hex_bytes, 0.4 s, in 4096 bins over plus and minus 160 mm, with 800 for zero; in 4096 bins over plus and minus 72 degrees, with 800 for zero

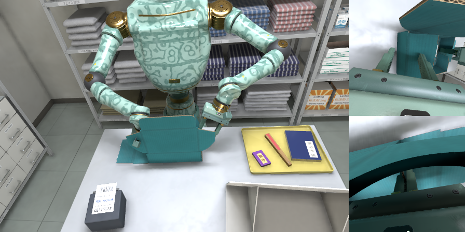R -204 793 685, 0 100 4, -100 0 3, 2. L 53 708 668, -46 85 -26, -89 -42 19, 54. Base. Camera 827, -8 66 74, 99 11 0

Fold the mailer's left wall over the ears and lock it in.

800800800800800800FFF77E8E39EF88185C828810800800800
